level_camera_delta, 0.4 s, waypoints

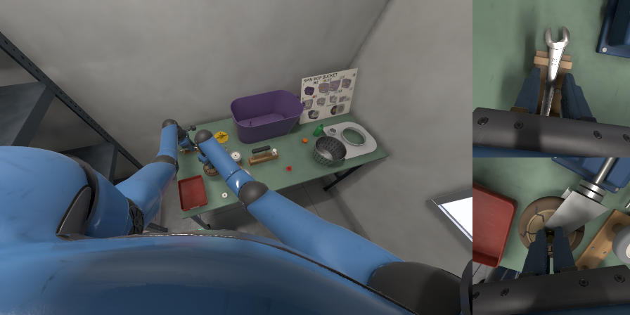R -134 740 409, 0 100 0, 62 0 78, 12. L -279 823 582, 28 96 9, 28 0 -96, 31. Base. Camera 853, 0 85 52, 100 0 0

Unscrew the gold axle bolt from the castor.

R501500500500433500488 L498471497506499500516 B500500500
